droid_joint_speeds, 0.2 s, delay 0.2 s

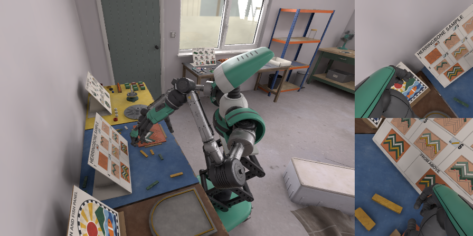R joints 96 27 -107 74 106 -34 -1, 601 -15 31, -14 15 -98, 74 68 0, 11, tips 18 28 106, 17 65 108, 6 43 74, -10 40 66, -21 39 60. L joints 93 64 -35 112 74 -115 44, 445 318 404, 0 0 -100, -98 -19 0, 96, tips 15 12 123, 21 -106 124, 4 -106 125, -13 -107 122, -28 -104 102. Torso joints 226. Base. Camera 383 881 837, -2 -84 -55, -100 1 3

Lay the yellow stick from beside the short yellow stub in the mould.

[0.08, -0.12, -0.18, 0.18, -0.22, 0.17, 0.43, 0.88, 0.000, 0.000, 0.000, 0.000, 0.000, 0.000, 0.000, 0.000, 0.000, 0.000, 0.000, 0.000, 0.000, 0.000, 0.000, 0.01, 0.00, 0.01, 0.00, 0.00, 0.00, 0.00, 0.00, 0.000, 0.000, 0.000, 0.000, 0.000, 0.000, 0.000, 0.000, 0.000, 0.000, 0.000, 0.000, 0.000, 0.000, 0.000, -0.002, 0.000, 0.000, 0.00]
